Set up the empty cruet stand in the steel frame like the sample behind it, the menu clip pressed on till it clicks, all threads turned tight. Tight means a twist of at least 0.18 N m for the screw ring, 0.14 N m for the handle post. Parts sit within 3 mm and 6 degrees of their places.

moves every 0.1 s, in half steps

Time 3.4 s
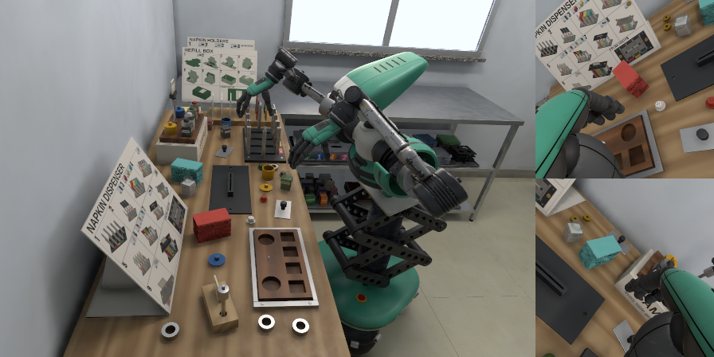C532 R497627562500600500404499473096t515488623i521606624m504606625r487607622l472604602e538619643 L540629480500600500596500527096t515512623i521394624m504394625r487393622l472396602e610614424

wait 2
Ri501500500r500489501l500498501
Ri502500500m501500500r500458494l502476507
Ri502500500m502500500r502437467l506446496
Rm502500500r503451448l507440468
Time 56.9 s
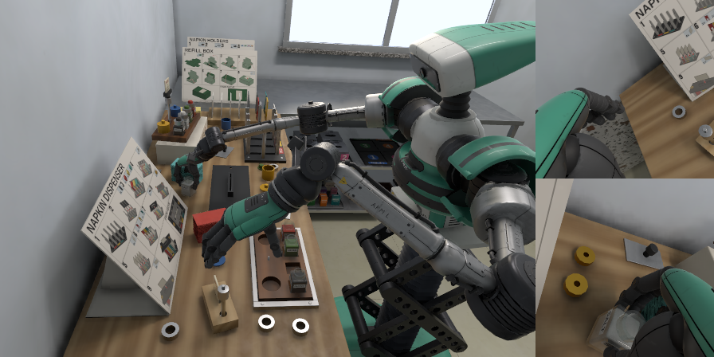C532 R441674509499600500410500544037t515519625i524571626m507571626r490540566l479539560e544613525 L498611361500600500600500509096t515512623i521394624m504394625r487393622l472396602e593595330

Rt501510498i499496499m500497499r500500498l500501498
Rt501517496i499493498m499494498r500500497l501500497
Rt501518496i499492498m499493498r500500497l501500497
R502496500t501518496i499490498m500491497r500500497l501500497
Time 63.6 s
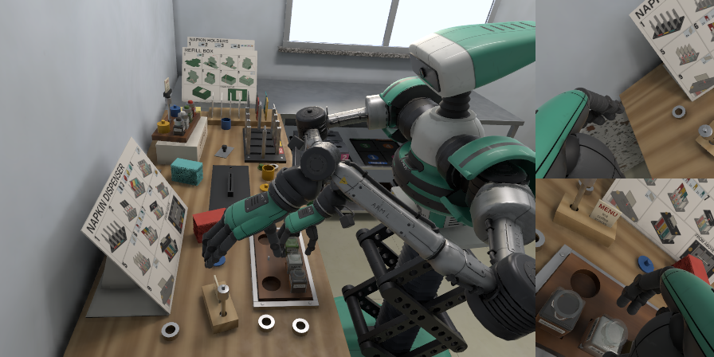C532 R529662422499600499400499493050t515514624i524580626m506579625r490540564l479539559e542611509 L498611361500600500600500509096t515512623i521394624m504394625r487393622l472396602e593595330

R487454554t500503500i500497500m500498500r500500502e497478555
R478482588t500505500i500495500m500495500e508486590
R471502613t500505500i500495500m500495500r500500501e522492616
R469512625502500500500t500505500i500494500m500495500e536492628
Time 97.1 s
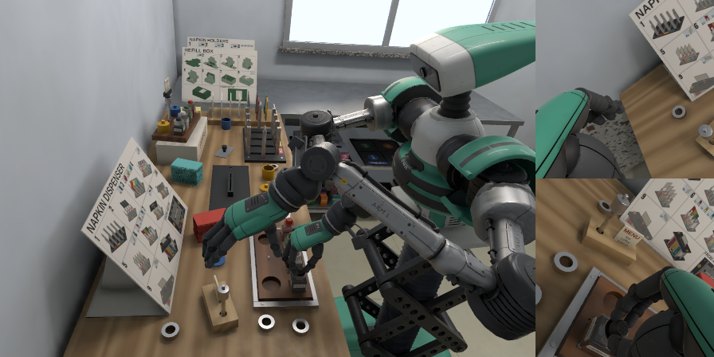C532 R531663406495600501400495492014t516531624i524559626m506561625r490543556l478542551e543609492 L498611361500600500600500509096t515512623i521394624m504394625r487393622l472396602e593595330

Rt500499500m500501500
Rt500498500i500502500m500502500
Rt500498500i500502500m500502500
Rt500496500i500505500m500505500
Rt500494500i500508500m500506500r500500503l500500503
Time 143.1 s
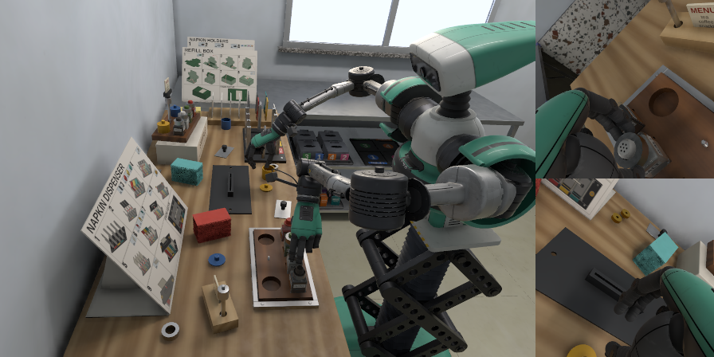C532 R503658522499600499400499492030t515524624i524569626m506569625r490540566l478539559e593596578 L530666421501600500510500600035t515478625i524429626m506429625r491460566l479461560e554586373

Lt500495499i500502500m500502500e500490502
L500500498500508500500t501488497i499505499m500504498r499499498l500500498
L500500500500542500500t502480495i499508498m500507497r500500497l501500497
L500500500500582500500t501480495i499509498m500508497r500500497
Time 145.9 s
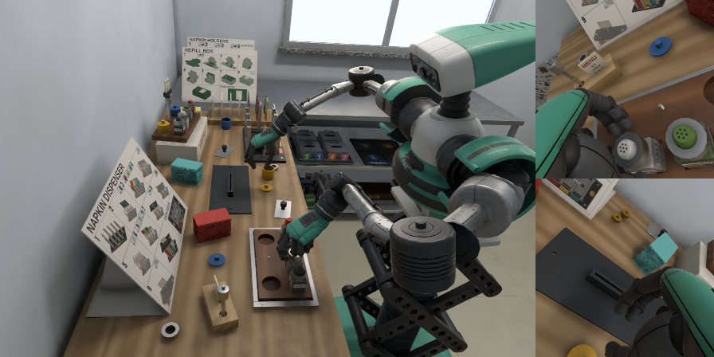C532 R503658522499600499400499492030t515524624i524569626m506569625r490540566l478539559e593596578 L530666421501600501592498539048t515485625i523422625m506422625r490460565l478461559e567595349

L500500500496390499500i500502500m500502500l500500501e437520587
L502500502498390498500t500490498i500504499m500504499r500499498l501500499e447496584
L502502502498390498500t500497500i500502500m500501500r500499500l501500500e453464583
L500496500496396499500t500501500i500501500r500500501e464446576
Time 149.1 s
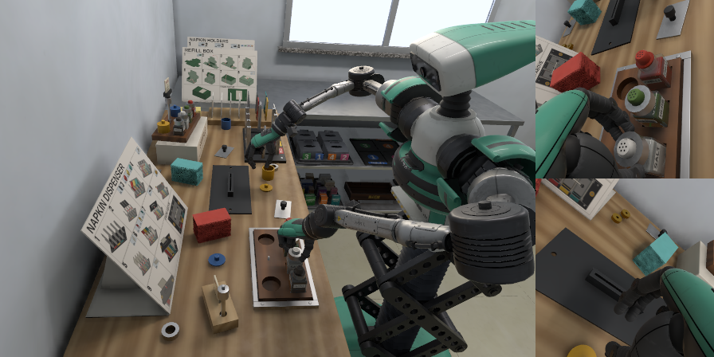C532 R503658522499600499400499492030t515524624i524569626m506569625r490540566l478539559e593595578 L530667421500600500563500422035t516478624i524428625m506429625r490459557l478459552e582577338

L500498500500496500500t500502500i500498500m500498500
Re500500500 L502500502500468498500t500502500i500498500m500498500e508542485
L502500502500438498500t500506500i500494500m500494500r500500501l501500501e511574480
L500500498500418500500i500496500r500500503l500500503
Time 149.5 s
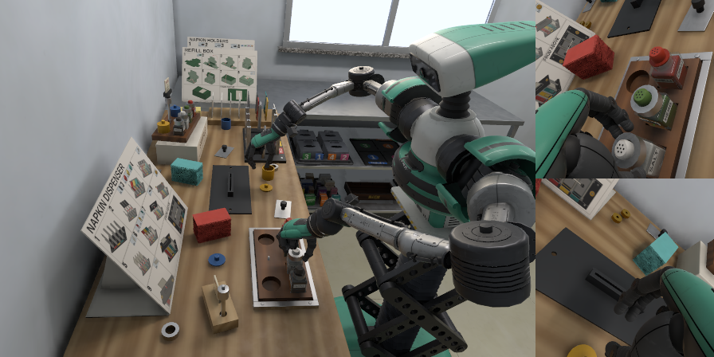C532 R503658522499600499400499492030t515524624i524569626m506569625r490540566l478539559e593595578 L530667421501600500582499443043t515482624i524424625m506424625r490459558l478459553e583585336

L496498499498404502500i500497500l500501503
L496498503498394502500r499499505
L498498502500388502500l500500502
L500498502500388502500r500500503e421526573
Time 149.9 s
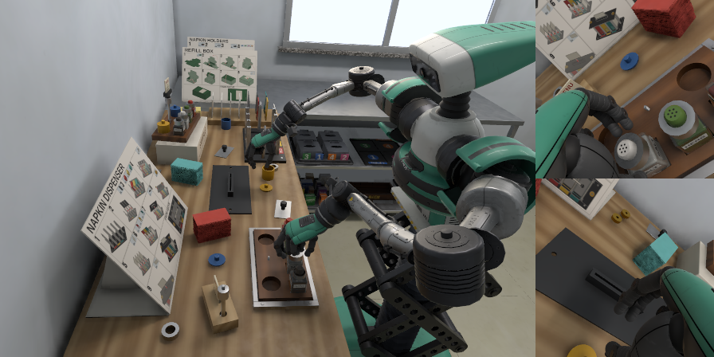C532 R503658522499600499400499492030t515524624i524569626m506569625r490540566l478539559e593595578 L530666421501600501599499514048t515485624i524422625m506422625r490459563l478460556e574593342

L500500500498390500500r500500502l501500502e419514588
L500500502498390498500t499497500i500503500m500503500r500501503l501501503
L500500502498388498500t500495500i500502500m500502500r500501502e439520587
L502500502498388498500t499500500i500500501m501500500e447490586
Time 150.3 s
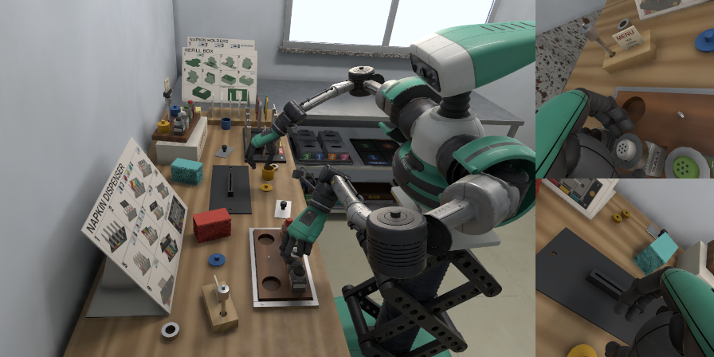C532 R503658522499600499400499492030t515524624i524569626m506569625r490540566l478539559e593595578 L530667421500600501567499574043t515482624i524424625m506424625r490460566l479461559e560597359

L502500500496390499500t500497500i500501500m500501500e455456583
L500498500496402499500t500491499i499505499m500505499r500500498l500500499e467448571
L500496500498440498500t500499500i500502500m500501500r500499500l500500501
Lt500502500r500500501l500500501
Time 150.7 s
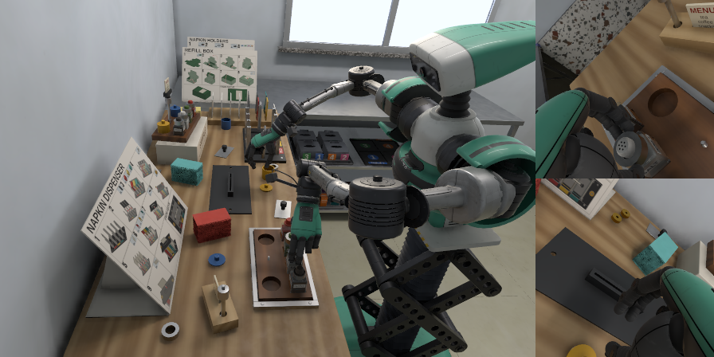C532 R503658522499600499400499492030t515524624i524569626m506569625r490540566l478539559e593595578 L530666421500600500509500600038t515479624i523426625m506426625r490459566l478461559e554590372

Lt500505501r500500501
Lt500502500i500499500
Lt500496500i500505500m500504500e499490504
L500500500500502500500t500494500i500506500m500505500
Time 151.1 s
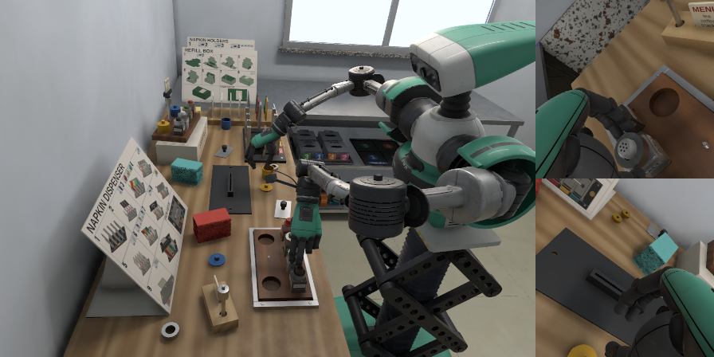C532 R503658522499600499400499492030t515524624i524569626m506569625r490540566l478539559e593595578 L530666421501600500509500600040t515481624i524426626m506426625r490460566l478461560e554589372

Li500506500m500505500e499482506
L500500498500502500500t500501500i500501500m500505500
Lt501494499i500504499m500502499r500500499l501500499e499482508
Lt501486497i499507498m500504498r500500497l501500497
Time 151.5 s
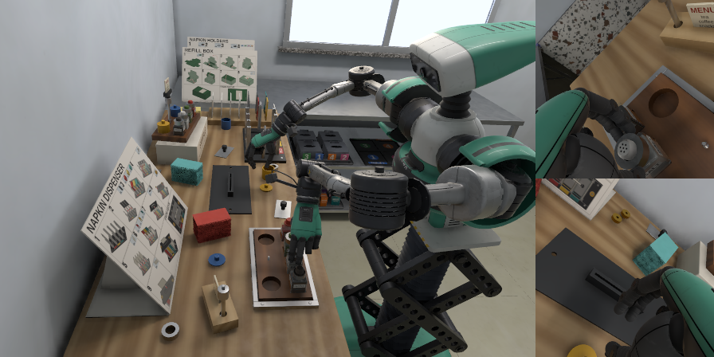C532 R503658522499600499400499492030t515524624i524569626m506569625r490540566l478539559e593595578 L530666421501600500510500600034t515479625i524430626m506430625r490460566l479461559e554586373

L500500502500512500500t502479495i499509498m500506498
L500500500500550500500m500507498r500500497l501500497
L500500500500588500500i499510498m500508498r500500497l501500497
L502500498500606500500t501481495r500500497
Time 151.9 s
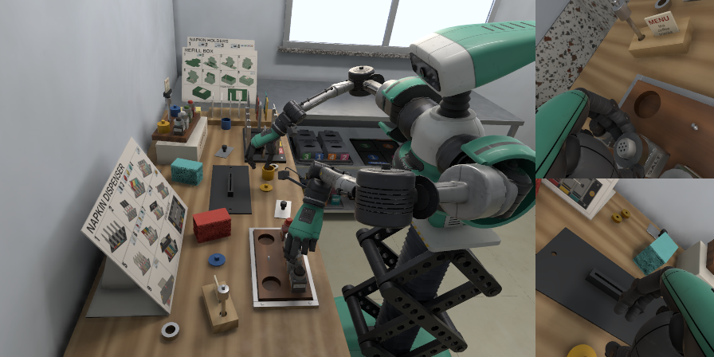C532 R503658522499600499400499492030t515524624i524569626m506569625r490540566l478539559e593595578 L530666421501600499550500587032t515477624i524430626m507430625r490460562l479461555e555583370

L502500500500610500500r500500497l500500498
L500500500500610500500e545470429
L500500500500610500500r500499497l500500498
L502500500502610500500e573506401
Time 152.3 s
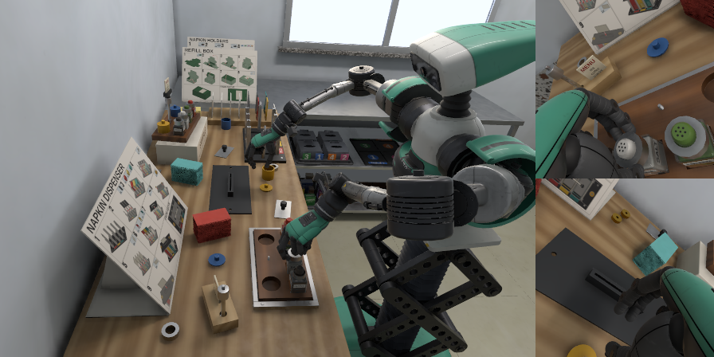C532 R503658522499600499400499492030t515524624i524569626m506569625r490540566l478539559e593595578 L530667421501600499597499526032t515477624i524430626m507430625r490459558l479461553e564577357

Re500506500 L502500500502610500500e587536395
L500500498502608500500r499499498l500499499e587544409
L500500498502602500500
L500500498502592500500
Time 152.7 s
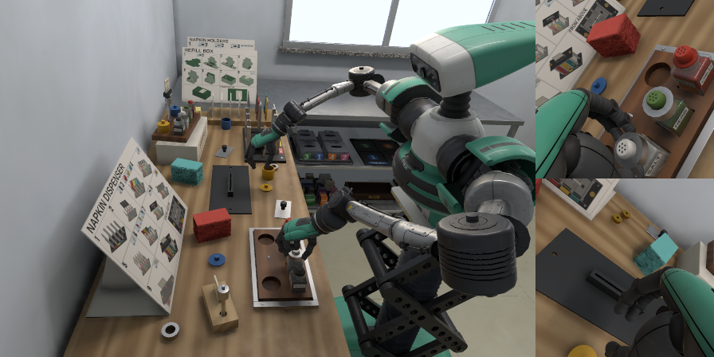C532 R503658522499600499400499492030t515524624i524569626m506569625r490540566l478539559e593596578 L530667421501600498588499453032t515477624i524430626m507430625r490458556l478460552e579583339

L500500498502582500500i498511497r500498499l500499499
L500500498502568500500t501488497i499507498m500506498r500499500
L498498498502540500500t500497500i500502500m500501500r500501500l500500501
L498498498502514500500t500501500i500499500m500499500l500501501e500500500
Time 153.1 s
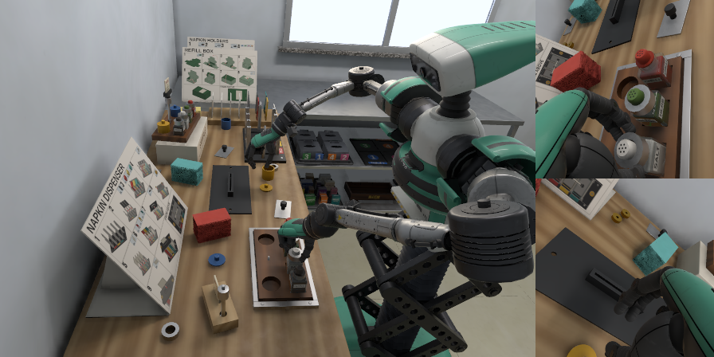C532 R503658522499600499400499492030t515524624i524569626m506569625r490540566l478539559e593596578 L530667421500600499563499422034t515478624i525430626m507429625r490458556l478459552e582577339

Lt500501500i500498500m500498500
L500500500500490498500t500501500i500498500m500498500
L502502502500464498500t500502500i500498500m500498500e508548487
L500500502500436500500t500506500i500493500m500494500r500500502l501500502e511574480
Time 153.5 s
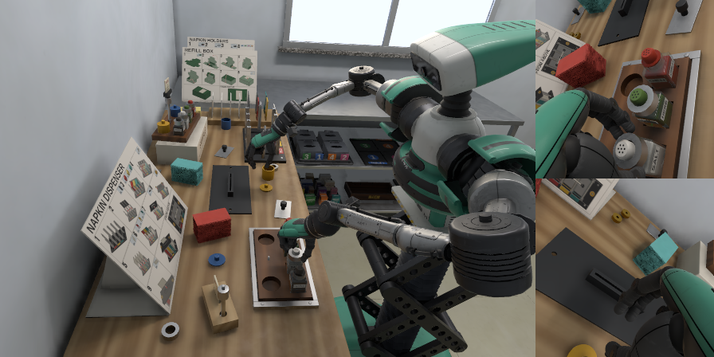C532 R503658522499600499400499492030t515524624i524569626m506569625r490540566l478539559e593595578 L530667421501600499575498434039t515480624i525427626m507426625r490459557l478460552e582582337

L497500496500414502500m500495500r500499504l501500503
L498496498500400502500i499496500r500500504l501501503
L498498502500392502500t500501500l501502503
L499498504500390502500r500500502l501502503e422522563
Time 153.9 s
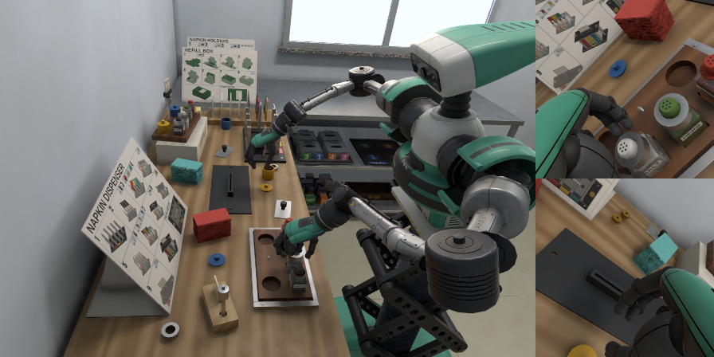C532 R503658522499600499400499492030t515524624i524569626m506569625r490540566l478539559e593596578 L530667421501600500599499489048t515485624i524421626m507422625r490459561l479461555e577592340

L498500502498390500500r500500502l500500502
L500500500498388498500r500500502l500500502e419514590
L502500500498388498500t500498500i500501500m500501500r500501504l500499502
L500498502498390500500t500492499i500504499m500504499r500501502e441512589
